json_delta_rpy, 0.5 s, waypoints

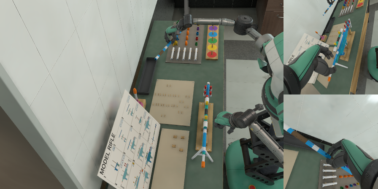R 623 -529 1032, 8 -6 -99, 89 -44 10, 11, tips 15 32 124, 24 59 125, 6 58 125, -10 41 61, -20 37 57. L 353 215 1091, -1 0 -100, -62 78 1, 36, tips 15 -21 125, 24 -72 125, 6 -72 125, -10 -40 66, -22 -39 59. Base. Camera 549 981 2188, 15 -66 -74, -99 -9 -12

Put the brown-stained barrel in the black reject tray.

{"right": {"position": {"x": -0.7, "y": -2.3, "z": -0.8}, "rotation": {"roll": 0.1, "pitch": 0.0, "yaw": 0.0}, "grip": 0.00, "thumb": {"thumb_x": 0.9, "thumb_y": 12.4, "thumb_z": -3.4}, "index": {"index_x": -1.4, "index_y": -5.4, "index_z": -1.6}, "middle": {"middle_x": -0.7, "middle_y": -6.7, "middle_z": -3.0}, "ring": {"ring_x": -0.2, "ring_y": 0.2, "ring_z": -0.6}, "little": {"little_x": 0.7, "little_y": -0.1, "little_z": 0.3}}, "left": {"position": {"x": -0.8, "y": -2.4, "z": 0.8}, "rotation": {"roll": 0.1, "pitch": -0.1, "yaw": 0.0}, "thumb": {"thumb_x": 0.1, "thumb_y": 0.0, "thumb_z": 0.0}, "index": {"index_x": -0.1, "index_y": -0.7, "index_z": 0.0}, "middle": {"middle_x": 0.0, "middle_y": -0.1, "middle_z": 0.0}, "ring": {"ring_x": 0.0, "ring_y": 0.1, "ring_z": 0.0}, "little": {"little_x": 0.2, "little_y": -0.1, "little_z": -0.4}}, "base": {"forward": -17.6, "left": -68.5, "turn_left": 6.5}}
